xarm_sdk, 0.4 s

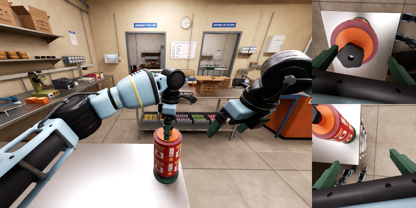R 444 -159 366, 32 18 -93, 40 -92 -4, 110. L 511 28 309, 0 1 -100, -100 5 0, 110. Base. Camera 114 16 590, 90 15 -40, 17 -99 0
right.set_servo_cartesian([443.9, -158.9, 366.2, -177.8, -21.1, 22.8])
right.set_gripper_position(850)
left.set_servo_cartesian([510.6, 27.8, 308.5, 179.8, 0.5, -93.1])
left.set_gripper_position(850)
base.move(0.0, 0.0, 0.0)

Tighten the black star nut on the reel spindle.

right.set_servo_cartesian([443.9, -159.6, 366.0, -177.8, -21.1, 22.8])
left.set_servo_cartesian([456.6, 11.3, 308.0, 179.8, 0.5, -93.1])
base.move(-0.1, 0.1, 0.0)
